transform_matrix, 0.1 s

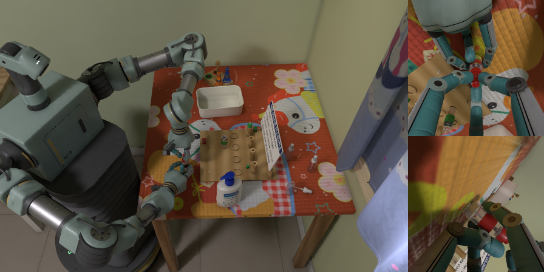R 386 211 23, -16 89 -43, -10 41 90, 29, tips 0 29 103, 21 9 153, -16 4 151. L 381 219 99, 0 0 -100, -89 -45 0, 12, tips 0 13 146, 12 -6 146, -15 -8 147. Base. Camera 828 -375 1102, -32 55 -77, 88 48 -3
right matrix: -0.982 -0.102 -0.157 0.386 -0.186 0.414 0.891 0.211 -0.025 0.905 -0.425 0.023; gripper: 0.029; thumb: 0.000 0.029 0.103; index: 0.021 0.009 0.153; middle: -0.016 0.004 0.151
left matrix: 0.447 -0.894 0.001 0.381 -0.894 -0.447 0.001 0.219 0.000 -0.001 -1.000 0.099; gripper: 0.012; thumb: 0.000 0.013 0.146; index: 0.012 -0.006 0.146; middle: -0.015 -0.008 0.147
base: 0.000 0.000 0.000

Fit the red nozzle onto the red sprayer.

right matrix: -0.983 -0.099 -0.157 0.386 -0.185 0.418 0.890 0.211 -0.022 0.903 -0.429 0.022; gripper: 0.014; thumb: 0.000 0.028 0.102; index: 0.001 0.002 0.145; middle: 0.000 0.002 0.145
left matrix: 0.447 -0.894 0.001 0.381 -0.894 -0.447 0.000 0.220 0.000 -0.001 -1.000 0.101; gripper: 0.021; thumb: 0.000 0.018 0.146; index: 0.015 -0.008 0.146; middle: -0.017 -0.010 0.146
